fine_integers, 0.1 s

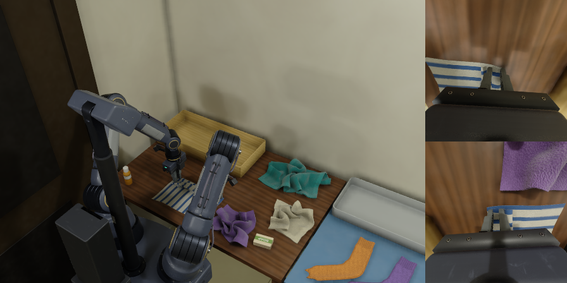R 448 -43 14, 1 0 -100, -100 1 -1, 12. L 451 187 14, 1 0 -100, 100 0 1, 18. Base. Camera -607 -828 1376, 62 47 -63, 57 -82 -5
44810,-4307,1376,-22056,22245,-99,1219,45102,18704,1432,22162,22122,111,1756,0,0,0

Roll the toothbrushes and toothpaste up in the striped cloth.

44401,-4375,1211,-22056,22255,-100,2319,44695,18733,1159,22167,22139,106,2373,-2,3,2
